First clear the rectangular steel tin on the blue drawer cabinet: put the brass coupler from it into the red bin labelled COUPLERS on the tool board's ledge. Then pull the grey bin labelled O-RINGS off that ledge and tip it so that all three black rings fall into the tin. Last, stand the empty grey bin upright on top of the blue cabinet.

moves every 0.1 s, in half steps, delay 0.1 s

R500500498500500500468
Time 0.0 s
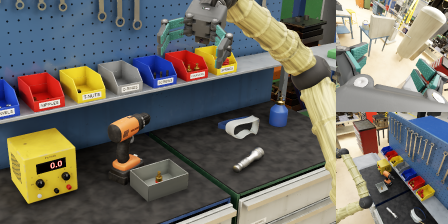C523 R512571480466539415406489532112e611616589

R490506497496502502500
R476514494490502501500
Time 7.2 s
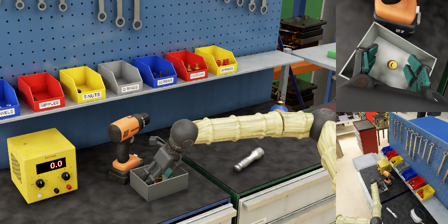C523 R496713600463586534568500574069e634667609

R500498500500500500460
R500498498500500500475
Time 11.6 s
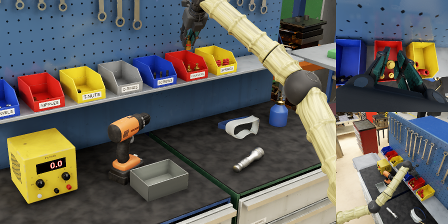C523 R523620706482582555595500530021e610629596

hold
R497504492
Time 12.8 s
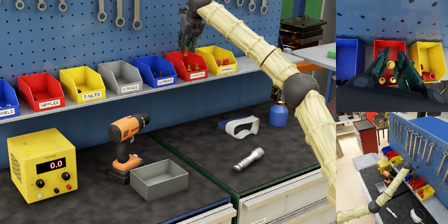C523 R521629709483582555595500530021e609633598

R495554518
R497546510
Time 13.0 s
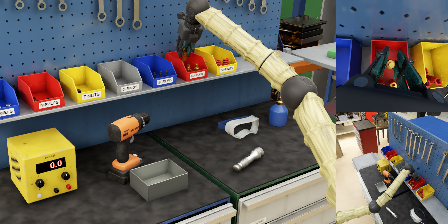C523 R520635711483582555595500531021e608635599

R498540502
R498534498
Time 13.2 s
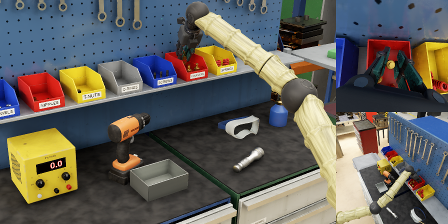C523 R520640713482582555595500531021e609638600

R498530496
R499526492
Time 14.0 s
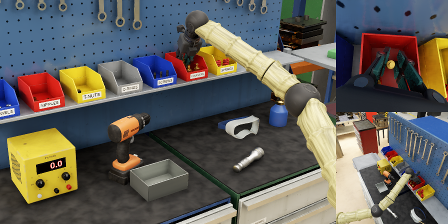C523 R520646714482582555595500531021e613642602

hold
hold
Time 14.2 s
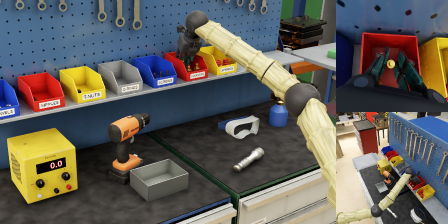C523 R519647714482582555595500531029e613642602

hold
R500500494
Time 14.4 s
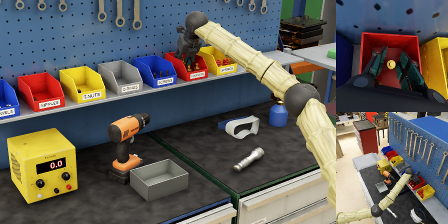C523 R519647714482582555595500531035e612642602

R501482488
R502460480
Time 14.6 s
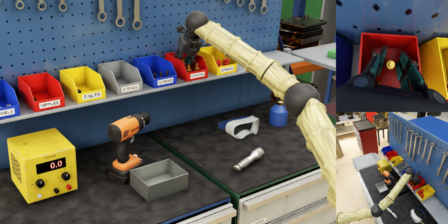C523 R520647714482582555595500531035e612642602

R505436468
R508422454
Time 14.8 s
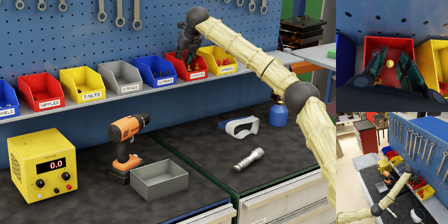C523 R520641713482582555595500531035e612640601

R501418436502496500500
R486430421508494503500
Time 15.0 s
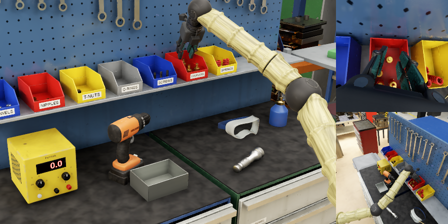C523 R521632709482582555595500531035e612636600

R463462413514492505500
R439492411517490507500
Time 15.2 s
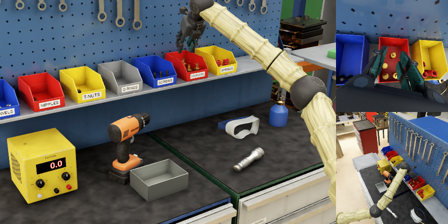C523 R520625700479579558594501533035e616635600

R427512414519488510500e516554521
R425518418521486510500
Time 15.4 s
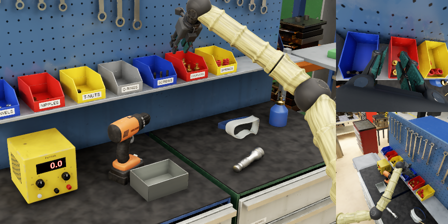C523 R513624690474573563593501537035e620637601

R426520422521486510500
R428518422519486510500
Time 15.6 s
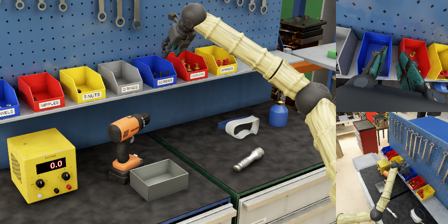C523 R505625681468566568591501542035e622641603

R428518422519486510500
R430518424519486512500
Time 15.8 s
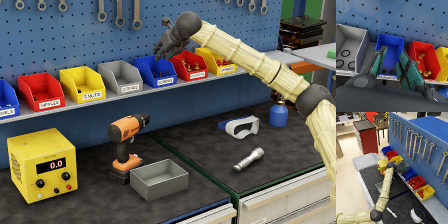C523 R499626674464561570589501545035e622643603

R435520432517486509500
R444522447513490507500
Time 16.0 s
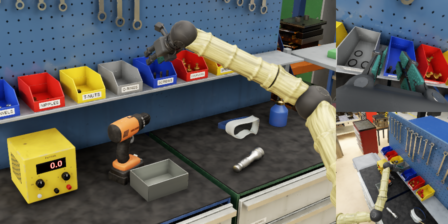C523 R490628663457552573586501551035e622644604

R457522466508494505500
R469520481
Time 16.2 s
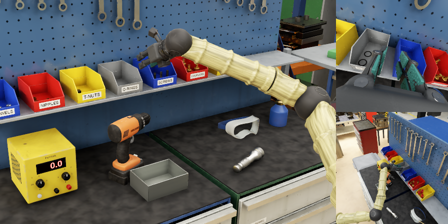C523 R484630657454548575585500553035e621645604

R484516497
hold
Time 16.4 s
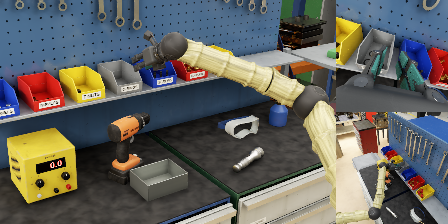C523 R480631654453547575584499554035e620645604

hold
hold
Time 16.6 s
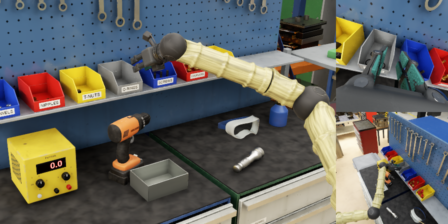C523 R480631654453547574584499554035e620646604

R496518522
R484520519500498500500
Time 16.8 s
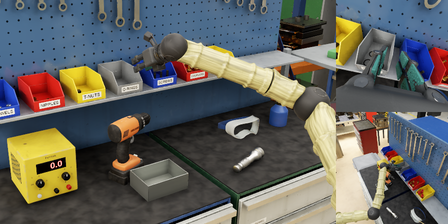C523 R481632656453548574584500554035e620646604

R479522516502498500500
R477524516
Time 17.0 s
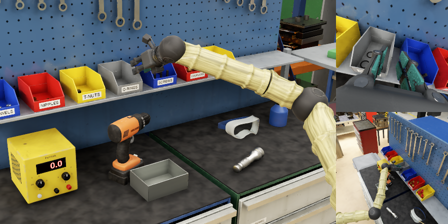C523 R479635659452548574584500554035e619647604

R477524516502498500500
R477524514
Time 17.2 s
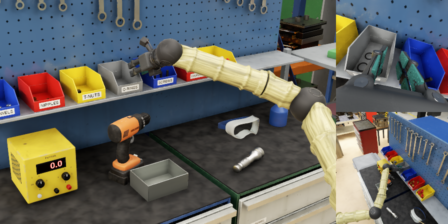C523 R476639663452547574584500555035e617647604

R481520512
R485516511
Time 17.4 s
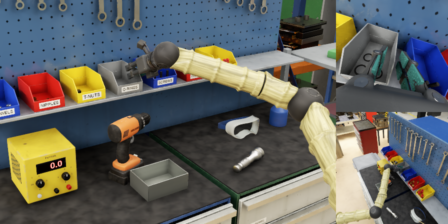C523 R474642665452547573583500555035e616647604

R489516511
R491514509
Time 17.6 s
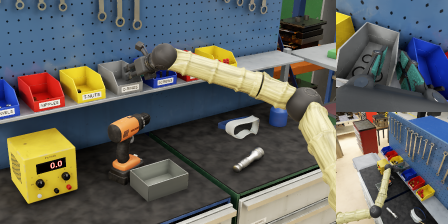C523 R473643667452547574583500555035e614646604

R496508506
hold
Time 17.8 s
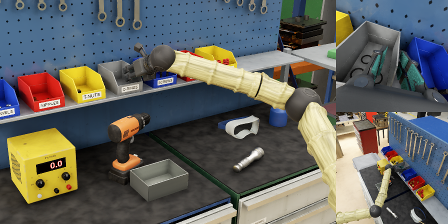C523 R471645668452547574583500555035e614647604

R500502500
hold
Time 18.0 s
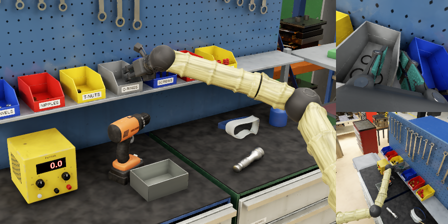C523 R471645668451547574583500555035e613647604

hold
hold
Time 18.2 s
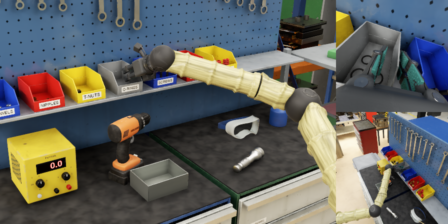C523 R471645668451547574583500555035e613647604

R504502504
R505502506
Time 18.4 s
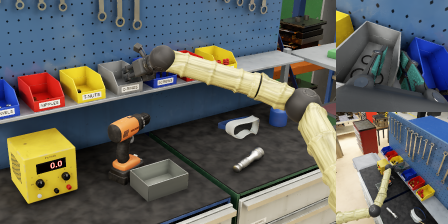C523 R471645668451547574583500555035e613647604

R503502508
hold
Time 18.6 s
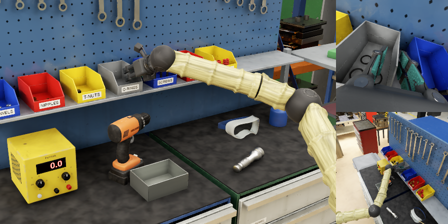C523 R472645669451547574583500555035e614648604

hold
hold
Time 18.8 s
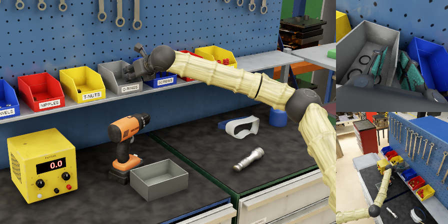C523 R472645670451547574583500555035e614648604

hold
R500496494500500500466
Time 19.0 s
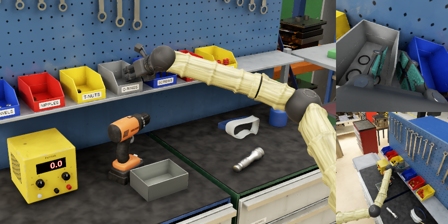C523 R472646670451547573583500555035e614648604

hold
hold
